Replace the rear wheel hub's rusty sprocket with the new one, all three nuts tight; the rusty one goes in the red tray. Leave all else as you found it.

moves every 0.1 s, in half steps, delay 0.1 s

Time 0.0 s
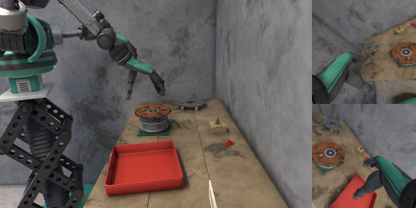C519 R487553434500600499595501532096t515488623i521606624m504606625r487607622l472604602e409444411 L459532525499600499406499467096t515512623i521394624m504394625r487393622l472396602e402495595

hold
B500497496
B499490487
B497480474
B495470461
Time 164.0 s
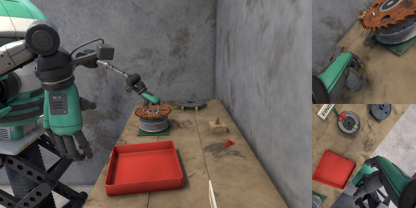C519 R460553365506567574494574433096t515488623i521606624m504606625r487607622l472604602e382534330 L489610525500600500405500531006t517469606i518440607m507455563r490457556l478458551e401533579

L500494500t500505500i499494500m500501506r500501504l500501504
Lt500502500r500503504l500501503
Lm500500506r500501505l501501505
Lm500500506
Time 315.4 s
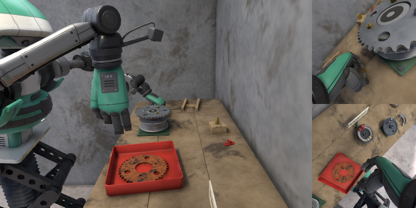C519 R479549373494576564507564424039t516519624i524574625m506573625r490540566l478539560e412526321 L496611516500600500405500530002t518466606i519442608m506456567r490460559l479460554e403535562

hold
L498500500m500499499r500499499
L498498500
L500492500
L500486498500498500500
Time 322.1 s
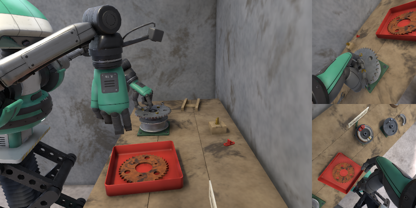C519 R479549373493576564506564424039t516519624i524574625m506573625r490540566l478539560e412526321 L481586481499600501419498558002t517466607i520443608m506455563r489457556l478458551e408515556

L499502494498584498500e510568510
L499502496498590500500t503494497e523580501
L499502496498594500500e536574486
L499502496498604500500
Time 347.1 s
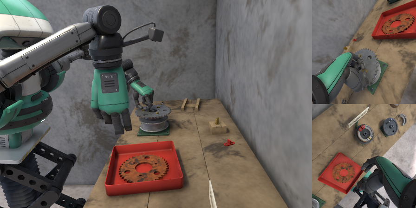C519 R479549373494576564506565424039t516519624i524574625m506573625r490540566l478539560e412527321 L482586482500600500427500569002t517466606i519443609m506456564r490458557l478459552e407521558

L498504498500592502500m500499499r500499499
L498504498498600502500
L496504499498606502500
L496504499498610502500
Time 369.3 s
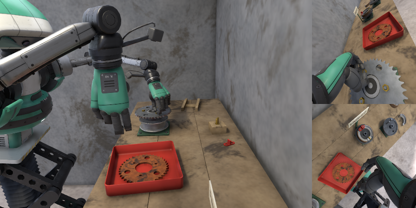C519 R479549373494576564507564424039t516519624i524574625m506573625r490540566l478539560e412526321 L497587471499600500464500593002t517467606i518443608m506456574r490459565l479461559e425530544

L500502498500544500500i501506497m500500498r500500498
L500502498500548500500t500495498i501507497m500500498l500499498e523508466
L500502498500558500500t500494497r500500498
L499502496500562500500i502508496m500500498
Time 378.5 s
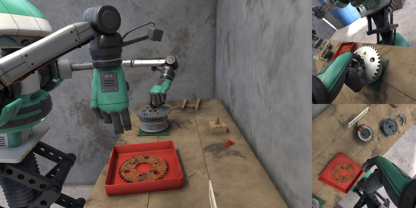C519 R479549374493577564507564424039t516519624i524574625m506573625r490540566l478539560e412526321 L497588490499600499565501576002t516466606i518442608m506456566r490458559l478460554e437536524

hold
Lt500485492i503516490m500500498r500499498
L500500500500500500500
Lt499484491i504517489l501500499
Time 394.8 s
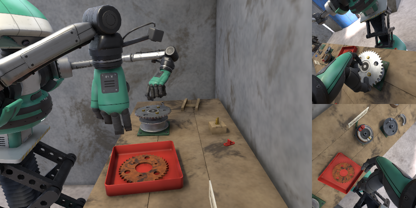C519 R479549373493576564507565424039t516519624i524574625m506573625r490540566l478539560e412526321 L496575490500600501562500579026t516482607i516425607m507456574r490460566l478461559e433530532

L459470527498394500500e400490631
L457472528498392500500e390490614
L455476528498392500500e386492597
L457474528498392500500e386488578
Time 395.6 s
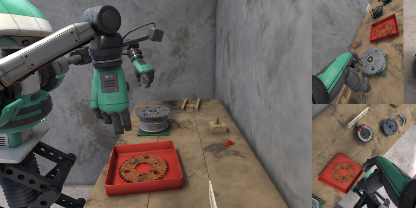C519 R479549373493576564507565424039t516519624i524574625m506573625r490540566l478539560e412526321 L480564502499600500427499568026t516481606i516425607m507456574r490460566l478461559e392526565

L466478522500410500500
L473484518500428500500
L482488512500450502500
L490492508500470502500
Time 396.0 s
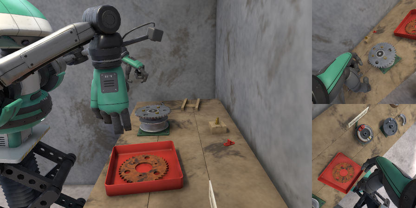C519 R479549373493576564507565424039t516519624i524574625m506573625r490540566l478539560e412526321 L473559506500600500402500518026t516481606i516425607m507456574r490460566l478461559e387526567

L495496503500486502500
hold
hold
hold
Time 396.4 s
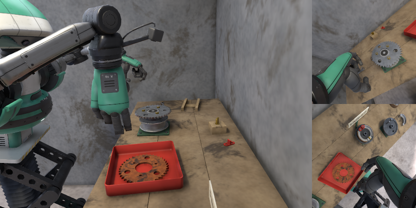C519 R479549373493576564507564424039t516519624i524574625m506573625r490540566l478539560e412526321 L472558507500600500400500508026t516481606i516425607m507456574r490460566l478461559e387525567

hold
hold
hold
hold
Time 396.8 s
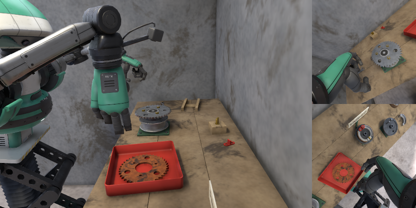C519 R479549373493576564507564424039t516519624i524574625m506573625r490540566l478539560e412526321 L472559507499600500400499508026t516481606i516425607m507456574r490460566l478461559e387525567

hold
hold
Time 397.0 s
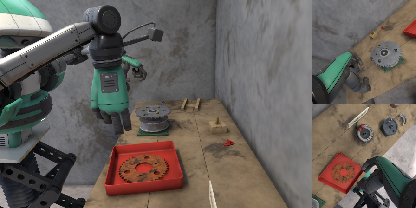C519 R479549373493576564507564424039t516519624i524574625m506573625r490540566l478539560e412526321 L472559507499600500400499508026t516481606i516425607m507456574r490460566l478461559e387525567

hold
hold
hold
hold
L500500500
done
